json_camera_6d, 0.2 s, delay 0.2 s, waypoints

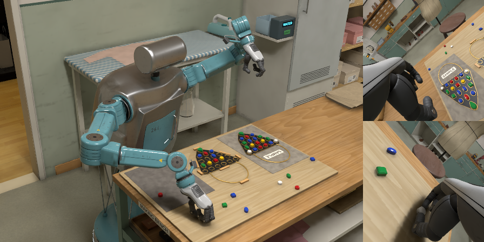R 67 338 1536, -1 89 46, 71 33 -62, 6, tips 18 30 107, 18 59 108, 7 44 74. L 308 -195 1947, -1 89 46, -65 -35 67, 21, tips 16 -22 107, 17 -72 108, 6 -44 74. Base. Camera 1842, 1 -89 -46
{"right": {"position": [0.067, 0.338, 1.536], "rotation": [0.706, -0.319, 0.633, 0.709, 0.333, -0.622], "gripper": 0.006, "thumb": [0.018, 0.030, 0.107], "index": [0.018, 0.059, 0.108], "middle": [0.007, 0.044, 0.074]}, "left": {"position": [0.308, -0.195, 1.947], "rotation": [-0.758, 0.292, -0.584, -0.652, -0.352, 0.671], "gripper": 0.021, "thumb": [0.016, -0.022, 0.107], "index": [0.017, -0.072, 0.108], "middle": [0.006, -0.044, 0.074]}, "base": [0.000, 0.000, 0.000]}

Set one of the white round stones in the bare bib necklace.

{"right": {"position": [0.067, 0.330, 1.532], "rotation": [0.706, -0.319, 0.633, 0.708, 0.333, -0.622], "gripper": 0.000, "thumb": [0.018, 0.034, 0.104], "index": [0.019, 0.054, 0.105], "middle": [0.007, 0.044, 0.071]}, "left": {"position": [0.308, -0.195, 1.948], "rotation": [-0.759, 0.291, -0.582, -0.650, -0.353, 0.673], "gripper": 0.021, "thumb": [0.016, -0.022, 0.107], "index": [0.016, -0.072, 0.108], "middle": [0.006, -0.044, 0.073]}, "base": [0.000, 0.000, 0.001]}
